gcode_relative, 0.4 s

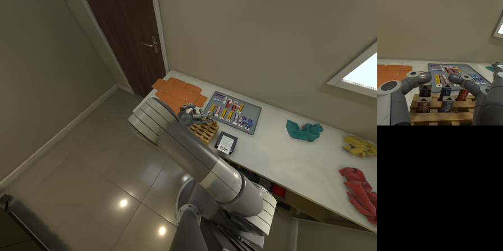R 500 343 986, 95 -31 -9, -30 -95 11, 35, tips 0 -31 158, 30 121 160, 0 28 160, -30 121 160. Base. Camera 0 185 1658, 45 21 -87, 41 -91 0

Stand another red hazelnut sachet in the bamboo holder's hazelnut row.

G91 G1 X69.0 Y-65.8 Z1.0 A-8.4 B17.6 C-25.2 S35.3
M100 (index) 0.0 0.9 -0.2
